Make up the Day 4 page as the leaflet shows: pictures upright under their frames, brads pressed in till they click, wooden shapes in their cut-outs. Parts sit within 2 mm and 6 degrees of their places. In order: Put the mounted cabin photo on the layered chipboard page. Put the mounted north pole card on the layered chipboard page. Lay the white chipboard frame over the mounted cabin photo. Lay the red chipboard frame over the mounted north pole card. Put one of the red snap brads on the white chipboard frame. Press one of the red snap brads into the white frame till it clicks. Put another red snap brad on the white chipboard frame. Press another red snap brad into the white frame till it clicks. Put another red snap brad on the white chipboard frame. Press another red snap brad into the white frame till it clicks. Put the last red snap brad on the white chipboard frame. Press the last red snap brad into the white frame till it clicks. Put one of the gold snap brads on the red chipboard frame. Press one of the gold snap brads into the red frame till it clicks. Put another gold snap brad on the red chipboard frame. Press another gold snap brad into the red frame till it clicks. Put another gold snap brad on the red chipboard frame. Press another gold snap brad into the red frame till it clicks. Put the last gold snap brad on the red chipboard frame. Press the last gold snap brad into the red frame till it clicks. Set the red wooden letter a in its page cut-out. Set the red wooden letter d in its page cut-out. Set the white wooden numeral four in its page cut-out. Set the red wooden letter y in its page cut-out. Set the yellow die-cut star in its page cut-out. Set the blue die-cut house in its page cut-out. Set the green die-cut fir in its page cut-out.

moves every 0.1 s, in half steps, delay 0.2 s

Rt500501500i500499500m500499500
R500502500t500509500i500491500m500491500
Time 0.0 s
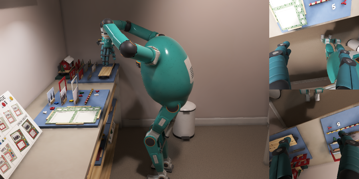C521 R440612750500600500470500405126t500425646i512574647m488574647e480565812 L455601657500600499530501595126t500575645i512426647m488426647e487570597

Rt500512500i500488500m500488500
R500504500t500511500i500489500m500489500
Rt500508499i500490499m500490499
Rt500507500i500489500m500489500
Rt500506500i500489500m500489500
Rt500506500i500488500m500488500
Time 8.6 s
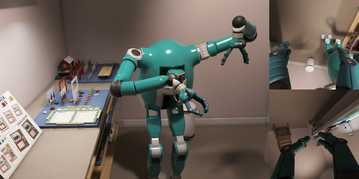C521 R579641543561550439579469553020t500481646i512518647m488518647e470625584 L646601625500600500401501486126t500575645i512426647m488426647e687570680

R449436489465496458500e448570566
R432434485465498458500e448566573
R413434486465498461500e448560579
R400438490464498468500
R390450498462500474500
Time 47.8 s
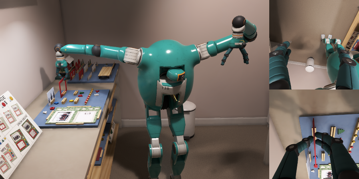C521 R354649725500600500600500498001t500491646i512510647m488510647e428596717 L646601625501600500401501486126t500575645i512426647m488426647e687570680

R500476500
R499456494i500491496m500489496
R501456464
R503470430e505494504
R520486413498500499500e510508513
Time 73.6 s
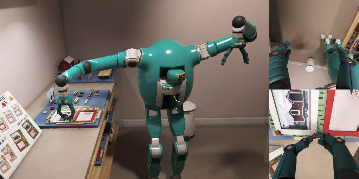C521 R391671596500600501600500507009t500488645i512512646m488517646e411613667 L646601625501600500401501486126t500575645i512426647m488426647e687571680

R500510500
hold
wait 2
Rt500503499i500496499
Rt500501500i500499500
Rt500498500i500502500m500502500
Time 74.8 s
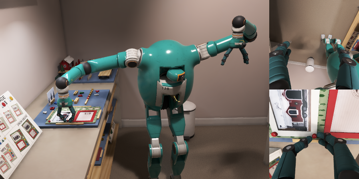C521 R391674596500600501600500507015t500486645i512516646m488520646e411615667 L646601625501600500401501486126t500575645i512426647m488426647e687571680

hold
hold
R500496500
R500488500
R507484504t500497500i500501500
R518484507t500496500i500502500
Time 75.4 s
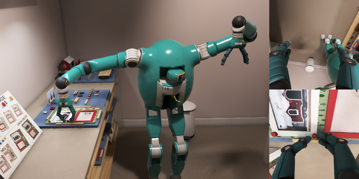C521 R391674596500600501600500507018t500483645i512518646m488520646e411614667 L646601625501600500401501486126t500575645i512426647m488426647e687571680

R526488509
R526496509
R521506506
R509514502
R502516501
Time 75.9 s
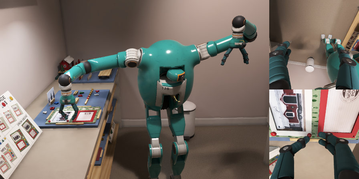C521 R396671597500600501600500507023t500479645i512519646m488520646e411614670 L646601625501600500401501486126t500575645i512426647m488426647e687571680

R500514500
Rt500499501
R502514501
hold
Rt500498502
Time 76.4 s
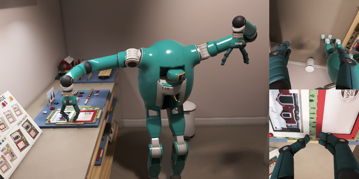C521 R397672597499600500600501507022t500480644i512520646m488520646e411614670 L646601625500600500401500486126t500575645i512426647m488426647e687570680

R500512500
R501500508
R502480520
R505472553t500499501
R511482597t500501500
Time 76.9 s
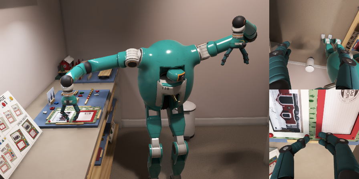C521 R397672598499600500600501507024t500479646i512520646m488520646e412614671 L646601625500600501401501486126t500575645i512426647m488426647e687571680

R513496629t500501499
R512500637
R512500637e553508621
R513500632e563504616
R513502635e574498612
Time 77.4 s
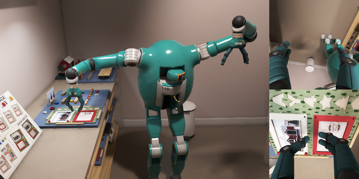C521 R400668624500600500600500507023t500479646i512520646m488519646e418615696 L646601625500600500401501486126t500575645i512426647m488426647e687571680

R513502635
R513502635
R513500632
R511500615e586500565
R509500587e569524539
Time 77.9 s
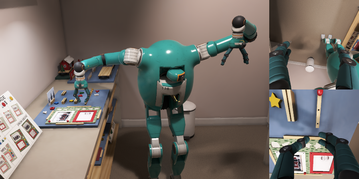C521 R404668664500600500600500507023t500479645i512520646m488519646e445613730 L646601625501600500401501486126t500575645i512426647m488426647e687571680

R507502558e546518522
R504502537503500500500e525502513
R502500520
hold
hold
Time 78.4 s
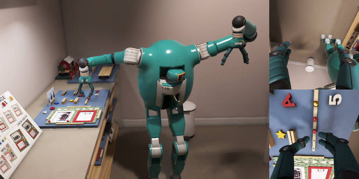C521 R406668681500600500600500507023t500479645i512520646m488519646e456616737 L646601625501600500401501486126t500575645i512426647m488426647e687570680

hold
hold
R498512499t500503500i500497500m500497500
R498524499t500503499i500499500m500499500
R501530498t500503500i500498500m500498500
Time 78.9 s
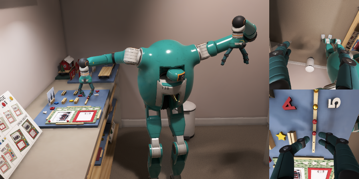C521 R407668682500600501600500507023t500479645i512520646m488519646e457616737 L646601625501600500401501486126t500575645i512426647m488426647e687570680

R503526500
R500514500t500505499i500497499m500496499
Rt500501500i500499500m500499500
R500500500t500499501i500500501
Rt500498501m500501501
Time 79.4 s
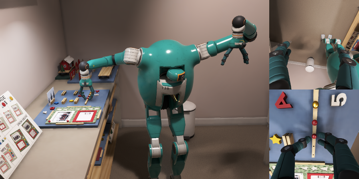C521 R407674682500600501600499507015t500484645i512517646m488516646e457619736 L646601625501600500401501486126t500575645i512426647m488426647e687570680

Rt500503501i500497501
Rt500508498i500493498
hold
Rt500508497i500493498
Rt500508497i500493497
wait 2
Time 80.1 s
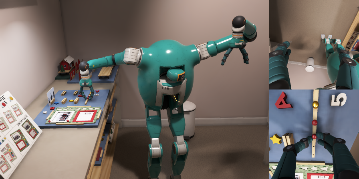C521 R407674682500600501600500507010t500488645i512513646m488517647e457619736 L646601625501600500401501486126t500575645i512426647m488426647e687570680

hold
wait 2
R500490500
R498478499
R494464492
R484458482
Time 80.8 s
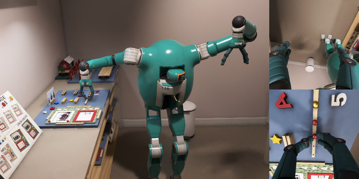C521 R407673682500600501600499507008t500490644i512514646m488517647e457619736 L646601625501600500401501486126t500575645i512426647m488426647e687570680

R461472456
R441490431
R429500416
R429502416e417508424
R429500416e424508419
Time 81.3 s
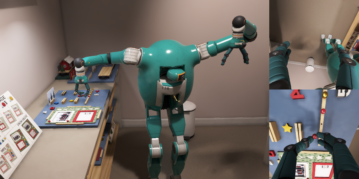C521 R399666673501600501600499507008t500490644i512514646m488517647e445615730 L646601625500600500401501486126t500575645i512426647m488426647e687570680

R431500417
R431500417
R431502417
R431502417
R433502421
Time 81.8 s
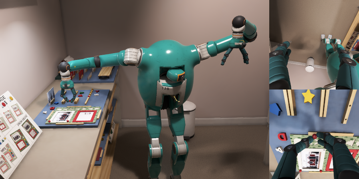C521 R379666651501600501600499507008t500490644i512514646m488517647e425615709 L646601625500600500401501486126t500575645i512426647m488426647e687571680

R449512440
R468522463
R484518485
hold
hold
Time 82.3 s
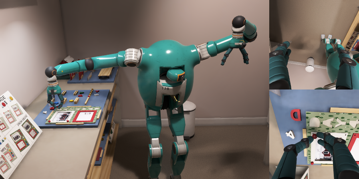C521 R364669634501600501600499507008t500490644i512514646m488517647e415614688 L646601625501600500401501486126t500575645i512426647m488426647e687571680

hold
R500510500
R501520498497500500500
R500520500
R500516500
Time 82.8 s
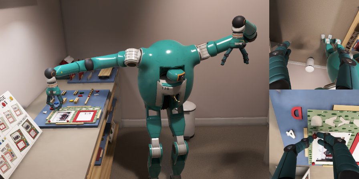C521 R364670633500600501600500507008t500490644i512514646m488517647e414614687 L646601625501600500401501486126t500575645i512426647m488426647e687571680

R500510500
hold
hold
Rt500504498i500494498
Rt500501499i500498499
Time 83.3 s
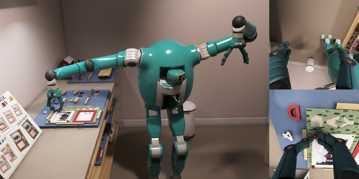C521 R364674633500600500600500507008t500490644i512514646m488517647e415616687 L646601625501600500401501486126t500575645i512426647m488426647e687571680

Rt500499500i500501500m500501500
Rt500498500i500502500m500503500
Rt500497500i500504500m500504500
Rt500496500i500505500m500505500
Rt500493501i500506501m500502500
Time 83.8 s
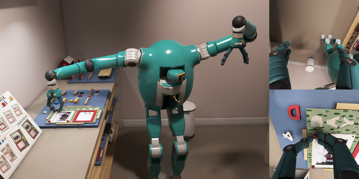C521 R364674633500600500600500507011t500488644i512515646m488518647e415616687 L646601625501600500401501486126t500575645i512426647m488426647e687571680

Rt500493501i500506501m500499500
R500498500i500506501m500499500
R500492500m500499500
R503486500i500503501
R513484506t500499500i500498500
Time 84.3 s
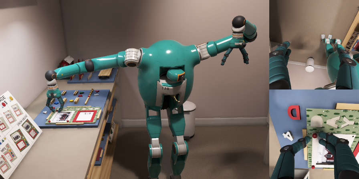C521 R364674633500600500600500507023t500480645i512521646m488520647e415616687 L646601625501600500401501486126t500575645i512426647m488426647e687571680

R524484509i500496500e506504521
R528492510
R525500507
R515512504
R506516502
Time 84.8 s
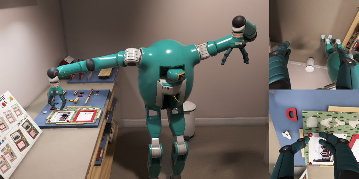C521 R368670634500600500600500507024t500479645i512521647m488520647e416616691 L646601625501600500401501486126t500575645i512426647m488426647e687570681

R500516500
R500516500501500498500
Rt500499501
hold
hold
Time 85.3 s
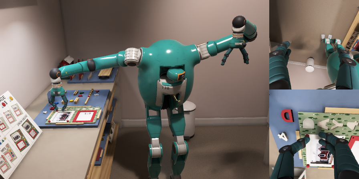C521 R370672635499600500600501507023t500480644i512520647m488520647e417617693 L646601625500600500401500486126t500575645i512426647m488426647e687570681

R508492509t500498502
R517474524
R536474558
R557488591t500501500
R569498608
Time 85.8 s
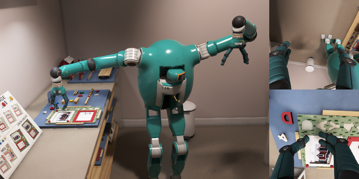C521 R371670637500600500600500507025t500478646i512520647m488520647e418616695 L646601625501600501401501486126t500575645i512426647m488426647e687570680

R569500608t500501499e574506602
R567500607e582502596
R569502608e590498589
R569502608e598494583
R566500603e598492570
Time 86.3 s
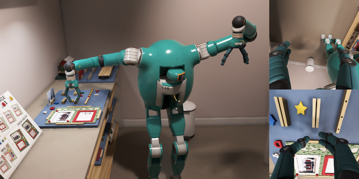C521 R389668664500600500600500507024t500479645i512520647m488520647e435616722 L646601625501600501401501486126t500575645i512426647m488426647e687570680

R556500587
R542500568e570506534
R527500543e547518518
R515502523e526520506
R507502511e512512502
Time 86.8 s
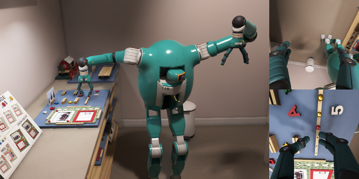C521 R405668688500600500600500507024t500479645i512520647m488520647e460615739 L646601625501600500401501486126t500575645i512426647m488426647e687570680

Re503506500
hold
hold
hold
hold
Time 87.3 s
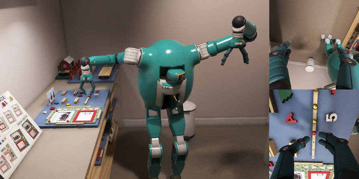C521 R407668692500600500600500507024t500479645i512520647m488520647e464618739 L646601625501600500401501486126t500575645i512426647m488426647e687570680

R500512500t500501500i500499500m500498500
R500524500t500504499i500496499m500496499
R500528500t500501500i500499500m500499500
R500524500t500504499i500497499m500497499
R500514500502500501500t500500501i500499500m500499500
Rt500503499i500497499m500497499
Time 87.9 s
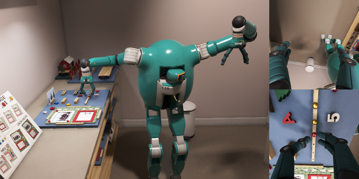C521 R407672691501600500600499507019t500481645i512518646m488518646e464620739 L646601625501600500401501486126t500575645i512426647m488426647e687570680

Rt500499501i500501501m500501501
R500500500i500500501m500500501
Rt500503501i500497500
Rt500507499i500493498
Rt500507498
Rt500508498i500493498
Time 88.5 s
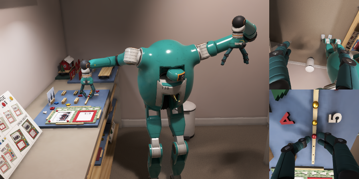C521 R407674691500600500600500507016t500483646i512516646m488517647e464621739 L646601625501600500401501486126t500575645i512426647m488426647e687570680

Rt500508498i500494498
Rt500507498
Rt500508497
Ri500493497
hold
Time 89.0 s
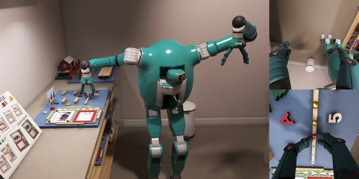C521 R407674691500600500600500507009t500489645i512513646m488517647e464621739 L646601625501600500401501486126t500575645i512426647m488426647e687570680

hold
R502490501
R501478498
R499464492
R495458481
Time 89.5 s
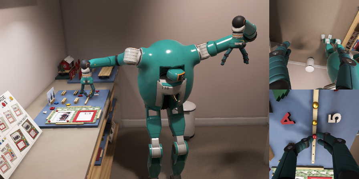C521 R407673692500600501600500507008t500490645i512514646m488517647e464621739 L646601625501600500401501486126t500575645i512426647m488426647e687570680

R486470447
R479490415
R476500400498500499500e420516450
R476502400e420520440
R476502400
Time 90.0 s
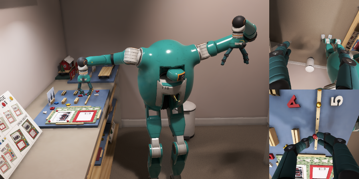C521 R404666678500600501600500507008t500490644i512514646m488517647e454618735 L646601625501600500401501486126t500575645i512426647m488426647e687570680

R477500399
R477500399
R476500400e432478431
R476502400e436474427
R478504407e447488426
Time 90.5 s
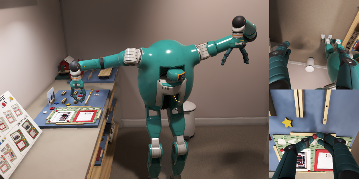C521 R397666651500600500600500507008t500490644i512514646m488517647e433621718 L646601625501600500401501486126t500575645i512426647m488426647e687570680

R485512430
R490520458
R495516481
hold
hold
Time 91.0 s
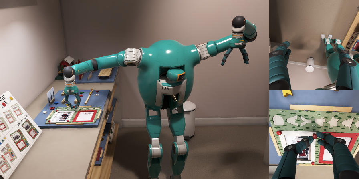C521 R392669633500600501600500507008t500490644i512514646m488517647e421618701 L646601625501600500401501486126t500575645i512426647m488426647e687570680

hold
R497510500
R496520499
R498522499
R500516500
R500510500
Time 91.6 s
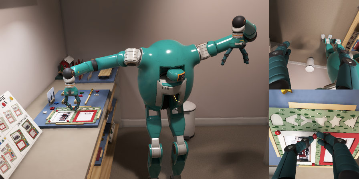C521 R392672632500600500600500507008t500490644i512514646m488517647e421619701 L646601625501600500401501486126t500575645i512426647m488426647e687570680

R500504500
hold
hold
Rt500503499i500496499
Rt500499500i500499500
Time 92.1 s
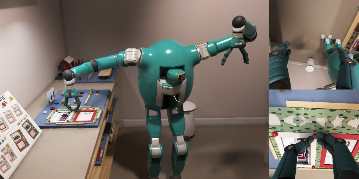C521 R392674632500600500600500507008t500491644i512514646m488517647e421620701 L646601625501600500401501486126t500575645i512426647m488426647e687570680

Rt500498500i500501500m500502500
Rt500497500i500502500m500503500
Rt500496500i500504500m500505500
Rt500492501i500506500
Rt500490501i500504500m500501500
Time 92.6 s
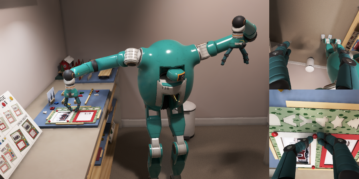C521 R392674632500600500600500507011t500489644i512516646m488518647e421620701 L646601625501600500401501486126t500575645i512426647m488426647e687570680

Rt500490501i500501500
Rt500492501
Rt500494501
R500498500
R500490500
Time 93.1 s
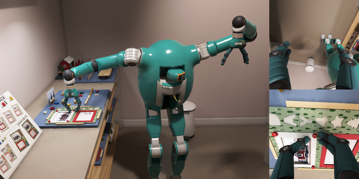C521 R392674632500600500600500507025t500478645i512520647m488521647e421620701 L646601625501600500401501486126t500575645i512426647m488426647e687570680

R506484502t500501500
R521482506t500503500
R528488510t500504500
R528496510
R521506506
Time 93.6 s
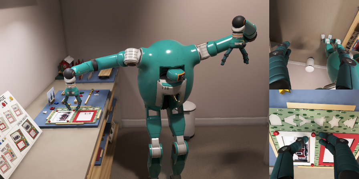C521 R394671633500600500600500507027t500476646i512520646m488520647e422619702 L646601625501600500401501486126t500575645i512426647m488426647e687570680

R509514502
R503516500501500498500
R501516498
R500518500
hold
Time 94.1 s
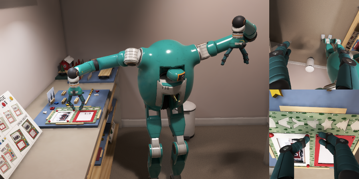C521 R398672634499600500600501507024t500479645i512520646m488520647e423619704 L646601625500600500401501486126t500575645i512426647m488426647e687570680

hold
R503514500t500498501
hold
R503502505
R504482514t500498502
R504472545
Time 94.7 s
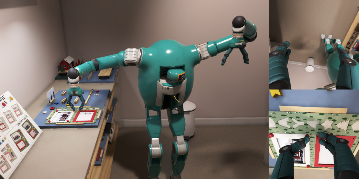C521 R398672634499600500600501507024t500479645i512520646m488520647e423619704 L646601625500600500401501486126t500575645i512426647m488426647e687570680

R510480589t500501500
R515494618
R515500626
R515500626e586494584
R517500625
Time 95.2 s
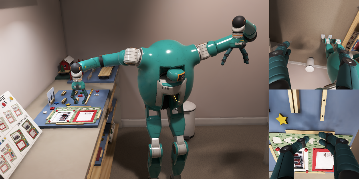C521 R401668654500600500600500507024t500479646i512520646m488520647e432617718 L646601625501600500401501486126t500575645i512426647m488426647e687570680

R515502626
R515500626502500501500e598508554
R514500615e588518538
R513502591e568506527
R509502564e544492518
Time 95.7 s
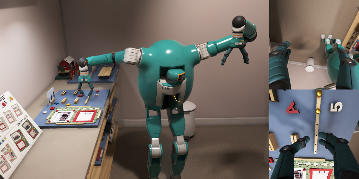C521 R405668688500600500600500507024t500479646i512520646m488520647e457615737 L646601625500600500401501486126t500575645i512426647m488426647e687570680

R504500539e524492509
R501500521
R501500508
hold
hold
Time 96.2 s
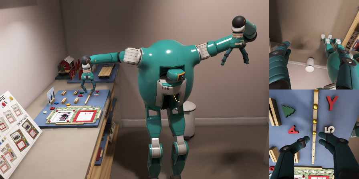C521 R407668701500600500600500507024t500479646i512520646m488520647e469615742 L646601625501600500401501486126t500575645i512426647m488426647e687570680

R501512498t500503500i500497500m500496500
R501526498t500504499i500498500m500496499
R501530498t500503500i500498500m500497500
R500526500t500503499i500498499m500497499
R500516500t500500501i500499500m500499500
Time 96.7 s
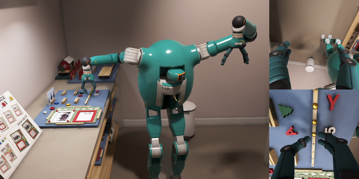C521 R407672701500600501600500507019t500481645i512518646m488518647e469617742 L646601625501600500401501486126t500575645i512426647m488426647e687570680

Rt500499500
Rt500499500m500501500
hold
Rt500504500i500497500
Rt500507499i500493498
Rt500507498
Rt500508498i500493498
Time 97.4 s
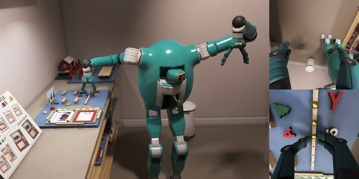C521 R407674701500600501600500507017t500482645i512517646m488517646e470619741 L646601625501600500401501486126t500575645i512426647m488426647e687570680

Rt500507498i500494497
hold
Ri500493497
hold
hold
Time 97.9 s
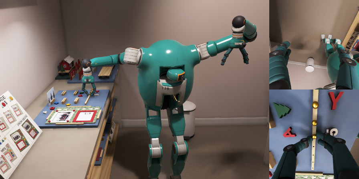C521 R407674701500600501600500507009t500488645i512513645m488517646e470619741 L646601625501600500401501486126t500575645i512426647m488426647e687570680

Ri500494498
hold
hold
R500488500
R501476498
R499462492
